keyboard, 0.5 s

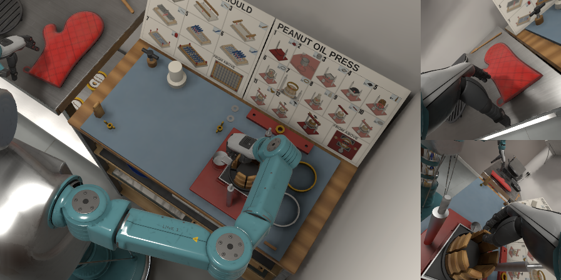R 70 1230 458, -2 100 3, -75 -4 66, 5, tips 15 36 125, 24 55 126, 6 57 125. L -585 1265 787, 0 100 0, -42 0 -91, 96, tips 15 12 123, 21 -106 124, 4 -106 125. Base. Camera 1387, -1 92 38, 100 1 0

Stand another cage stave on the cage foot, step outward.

R> a4 r18 w2 z13 thumb -1 -7 0 index 0 9 0 middle 0 7 0
